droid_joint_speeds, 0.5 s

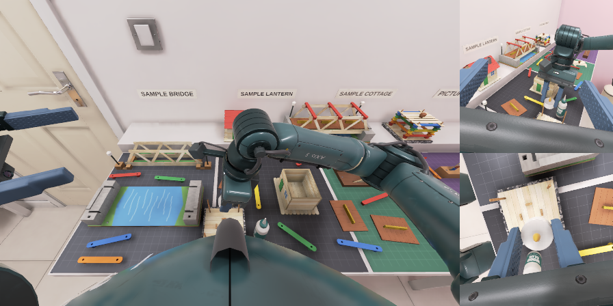R joints 67 21 -71 124 -105 97 7, 310 12 147, 0 23 -97, 100 0 0, 36. L joints -17 42 54 143 -51 68 -37, 278 228 363, 44 -89 -7, -89 -43 -12, 110. Torso joints 388. Base. Head 0 46. Camera 110 0 515, 69 0 -72, 0 -100 0

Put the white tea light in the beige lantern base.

[-0.01, -0.12, -0.06, 0.09, -0.05, 0.03, 0.20, 0.71, 0.00, 0.00, 0.00, 0.00, 0.00, 0.00, 0.00, 0.00, 0.000, 0.000, 0.000, 0.000, 0.00, 0.00]
